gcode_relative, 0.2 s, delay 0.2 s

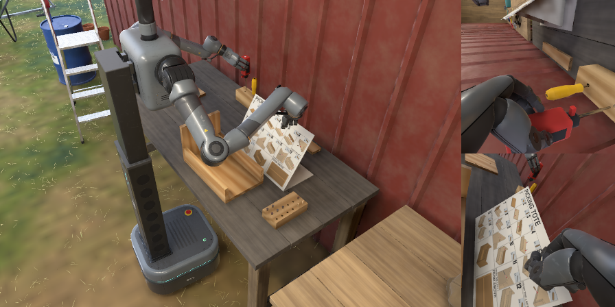R 478 -354 1089, 0 -1 -100, 57 82 0, 0, tips 38 63 102, 25 42 64, 6 40 65, -13 37 60. L 654 335 1025, 79 2 -61, -3 100 0, 33, tips 18 -22 123, 26 -71 124, 6 -73 125, -15 -71 121. Base. Camera -318 -1350 2048, 35 67 -66, 88 -48 -1

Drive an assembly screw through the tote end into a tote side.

T2 G91 G1 X-5.7 Y-2.5 Z8.7 A0.0 B0.0 C0.0 S18.8
